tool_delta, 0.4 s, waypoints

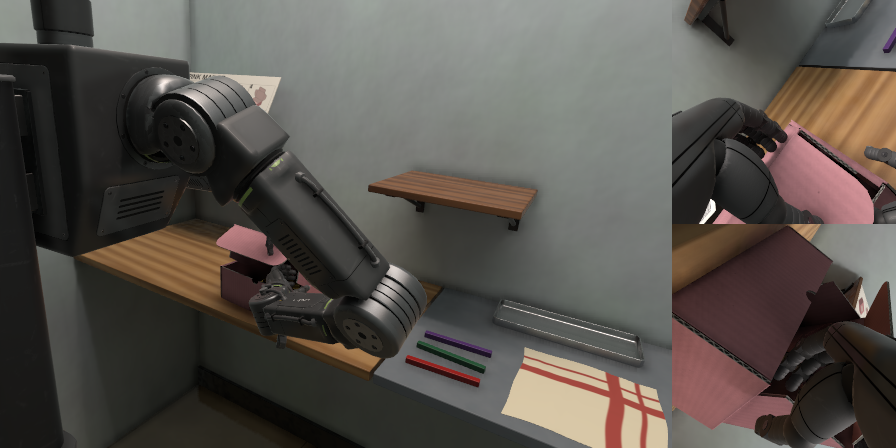R -59 422 891, 62 14 77, -78 0 63, 32, tips 13 17 104, 19 62 105, 3 61 105, -11 60 102, -23 67 91. L -90 338 912, 9 99 7, -79 11 -60, 68, tips 13 1 104, 17 -80 105, 3 -79 105, -11 -79 102, -23 -78 91. Base. Camera 528, 2 29 96, 100 -7 0

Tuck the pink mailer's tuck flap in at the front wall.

R500459471500500500528t500486500i499514500m500514500r500517500l499511500 L500500501500500500499t500500500i500500500m500500500l500498499 B500500500
